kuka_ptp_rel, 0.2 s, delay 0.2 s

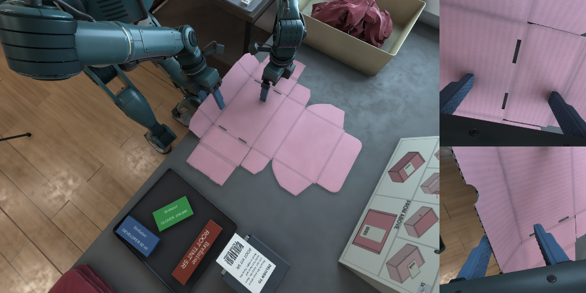R joints 117 10 -127 119 -106 57 22, 407 -33 50, 40 0 -92, 92 1 40, 61. L joints 94 31 -109 85 94 -73 55, 514 153 15, 1 0 -100, -3 100 0, 110. Torso joints 321. Base. Camera 665 -313 652, -24 27 -93, 80 60 -3

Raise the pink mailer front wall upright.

R: PTP_REL {A1 -2.91, A2 0.85, A3 2.60, A4 -8.86, A5 11.55, A6 3.67, A7 -13.90}
R: GRIP(59.6)
L: GRIP(110.0)
